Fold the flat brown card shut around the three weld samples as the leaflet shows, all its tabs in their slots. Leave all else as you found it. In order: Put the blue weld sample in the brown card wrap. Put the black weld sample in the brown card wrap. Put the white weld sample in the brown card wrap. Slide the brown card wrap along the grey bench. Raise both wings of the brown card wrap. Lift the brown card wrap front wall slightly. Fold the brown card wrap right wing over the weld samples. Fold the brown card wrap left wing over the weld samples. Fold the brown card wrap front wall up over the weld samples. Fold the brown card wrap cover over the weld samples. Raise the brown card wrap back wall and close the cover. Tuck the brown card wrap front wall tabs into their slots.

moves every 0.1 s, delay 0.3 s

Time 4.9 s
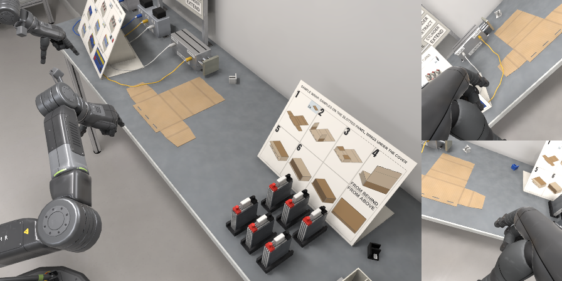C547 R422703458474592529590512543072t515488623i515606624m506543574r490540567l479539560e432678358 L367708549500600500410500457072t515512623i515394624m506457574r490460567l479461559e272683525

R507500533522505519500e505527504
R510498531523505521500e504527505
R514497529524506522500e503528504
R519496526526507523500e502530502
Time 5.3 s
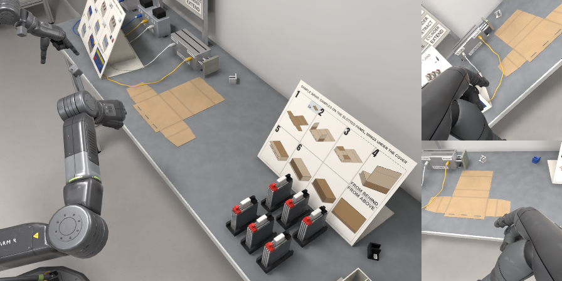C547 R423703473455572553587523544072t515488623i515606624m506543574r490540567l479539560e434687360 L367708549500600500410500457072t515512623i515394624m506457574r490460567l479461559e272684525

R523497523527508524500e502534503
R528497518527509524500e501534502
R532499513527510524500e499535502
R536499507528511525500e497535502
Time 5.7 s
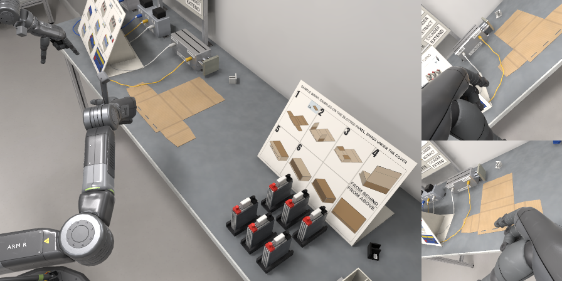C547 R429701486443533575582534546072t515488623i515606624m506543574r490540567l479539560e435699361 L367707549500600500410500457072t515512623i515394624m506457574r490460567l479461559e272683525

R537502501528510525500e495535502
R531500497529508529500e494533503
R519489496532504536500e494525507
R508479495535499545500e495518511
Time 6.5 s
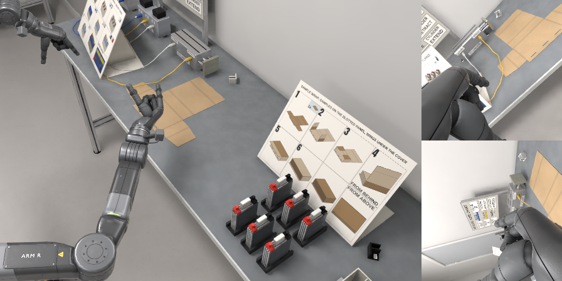C547 R450692490480428567549552570072t515488623i515606624m506543574r490540567l479539560e432721365 L367708549500600500410500457072t515512623i515394624m506457574r490460567l479461559e272683525

R550477471538496555500e500490509
R548487472537496553500e500490509
R543497473537497551500e501490509
R536505476537499548500e500489508
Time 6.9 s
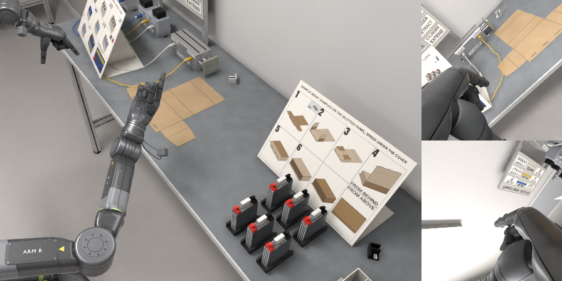C547 R468680480547415522507529596072t515488623i515606624m506543574r490540567l479539560e431720370 L367707549500600500410500457072t515512623i515394624m506457574r490460567l479461559e272683525

R529514478536501546500e500489509
R522518481535502544500e500489508
R515523484534503542500e500490507
R508524487532505540500e500489508
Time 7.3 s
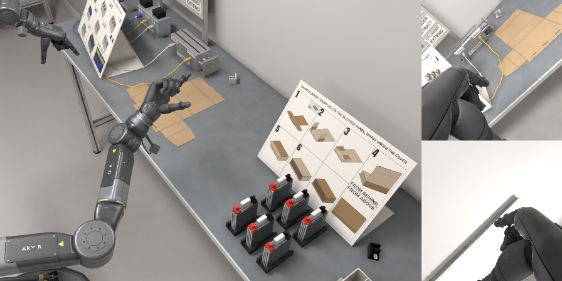C547 R487682469593465491501477597072t515488623i515606624m506543574r490540567l479539560e431716373 L367708549500600500410500457072t515512623i515394624m506457574r490460567l479461559e272683525

R501526490529507538500e499489508
R495526492527508536500e499490508
R491524493525509533500e499491507
R489522492522511531500e499491506
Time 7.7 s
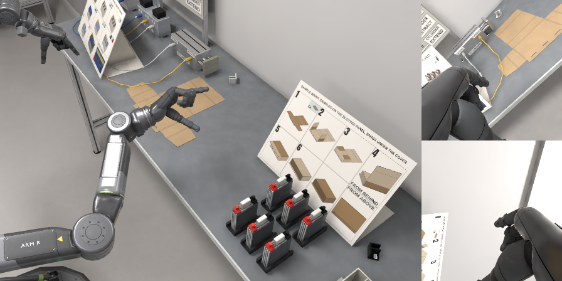C547 R493693463596522484525446580072t515488623i515606624m506543574r490540567l479539560e431713374 L367708549500600500410500457072t515512623i515394624m506457574r490460567l479461559e272683525

R491519489518512529500e500490505
R494516485516514528500e500491504
R497515482513515526500e500492502
R498511481511515523500e500492501
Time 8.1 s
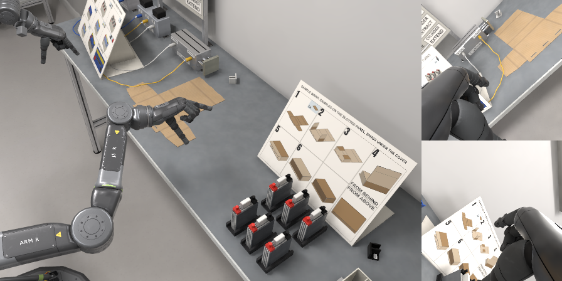C547 R488707460568572490566445551072t515488623i515606624m506543574r490540567l479539560e431708376 L367707549500600500410500457072t515512623i515394624m506457574r490460567l479461559e272683525

R497509481509514521500e500492500
R496507482507513519500e500493500
R496505485506511516500e500494501
R496504488505509513500e500496501
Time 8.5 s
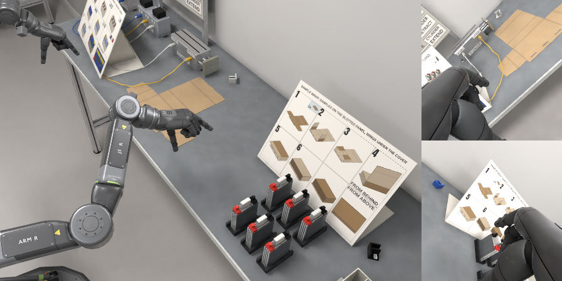C547 R486714453537593495590466526072t515488623i515606624m506543574r490540567l479539560e431705376 L367708549500600500410500457072t515512623i515394624m506457574r490460567l479461559e272683525

R496501491504507510500e500496501
R496501493503505508500e500497501
R497500495502504505500e500498501
R498499496
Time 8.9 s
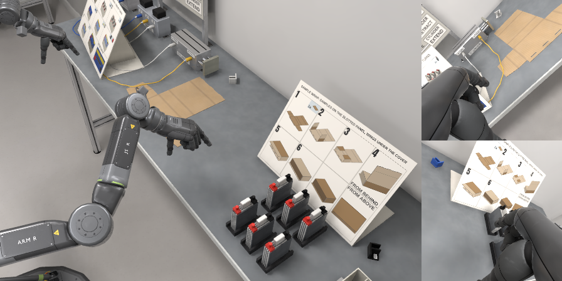C547 R484717448515599499598485510072t515488623i515606624m506543574r490540567l479539560e431704376 L367707549500600500410500457072t515512623i515394624m506457574r490460567l479461559e272683525

hold
hold
R500499499
hold
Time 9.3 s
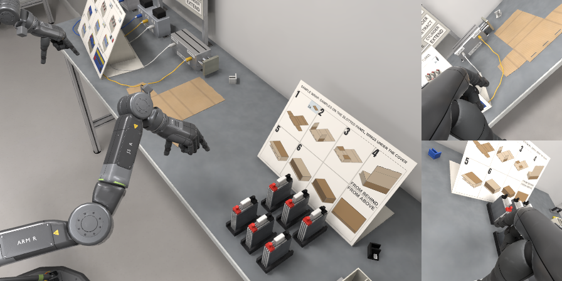C547 R482717447509600501599491505072t515488623i515606624m506543574r490540567l479539560e432703376 L367708549500600500410500457072t515512623i515394624m506457574r490460567l479461559e272683525

hold
B503497499
B510492498
B517486497
R504502497500500501500 B524480495
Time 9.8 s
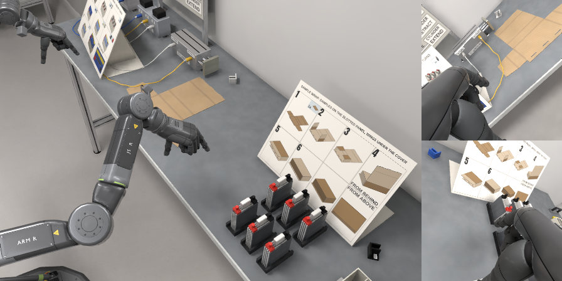C547 R483717447509600500599491505072t515488623i515606624m506543574r490540567l479539560e432703376 L368708549500600500410500457072t515512623i515394624m506457574r490460567l479461559e273683525

B530474493
B536469492
B541465491
B546461490
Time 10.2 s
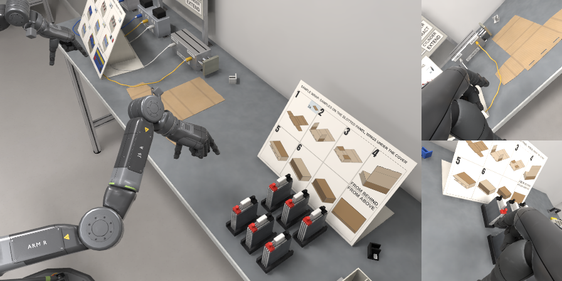C547 R492717443509600500599491504072t515488623i515606624m506543574r490540567l479539560e439703372 L378707546500600500409500458072t515512623i515394624m506457574r490460567l479461559e281683523

B549458490
B552456489
B554454488
B556453488
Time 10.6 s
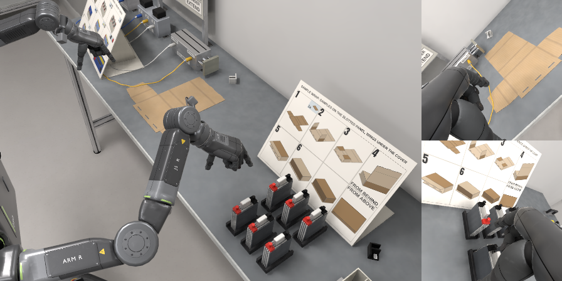C547 R520717430509600500600491501072t515488623i515606624m506543574r490540567l479539560e466703361 L409707537500600500408500461072t515512623i515394624m506457574r490460567l479461559e313683517

B555453488
B554453488
B553455489
B551457490
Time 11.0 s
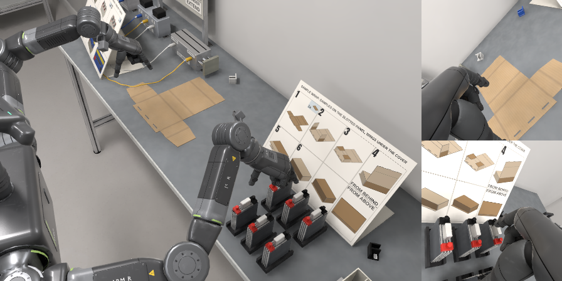C547 R546717417509600500600491498072t515488623i515606624m506543574r490540567l479539560e487703352 L439708527500600500407500464072t515512623i515394624m506457574r490460567l479461559e338683511

B547460490
B542464491
B537469492
B532473493
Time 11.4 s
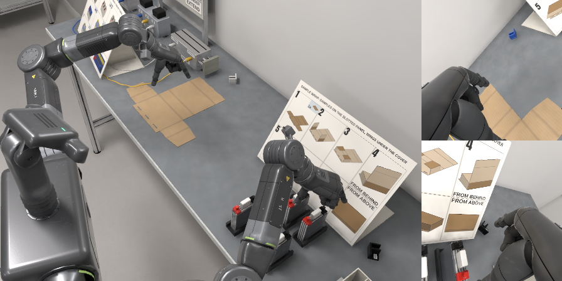C547 R578718401508600499599492494072t515488623i515606624m506543574r490540567l479539560e519703336 L474708515500600500406500467072t515512623i515394624m506457574r490460567l479461559e376684501

B525478494
B519484496
B512490497
hold
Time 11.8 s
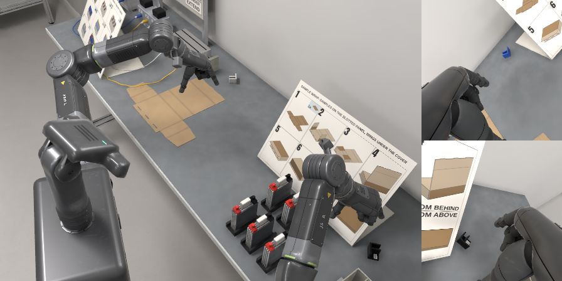C547 R595717391509600499599491492072t515488623i515606624m506543574r490540567l479539560e535703327 L494707507500600500405500469072t515512623i515394624m506457574r490460567l479461559e396684495

hold
hold
hold
hold
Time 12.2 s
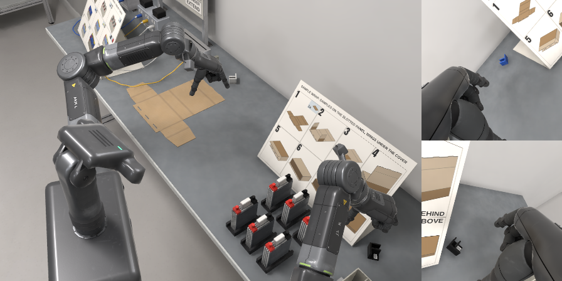C547 R599717388509600499599491492072t515488623i515606624m506543574r490540567l479539560e539703325 L498707505500600500405500470072t515512623i515394624m506457574r490460567l479461559e400684494

hold
hold
hold
hold
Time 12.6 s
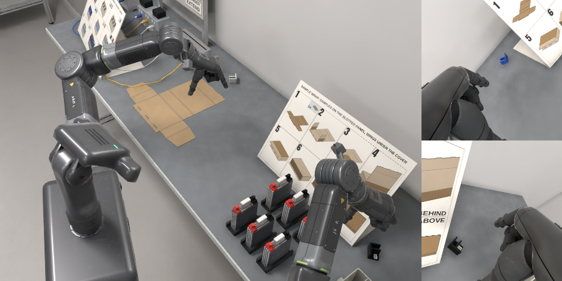C547 R598717389509600499599491492072t515488623i515606624m506543574r490540567l479539560e538703325 L498708505500600500405500470072t515512623i515394624m506457574r490460567l479461559e400683494

hold
L500499501
L500499508500499498500
L500499517499499495500
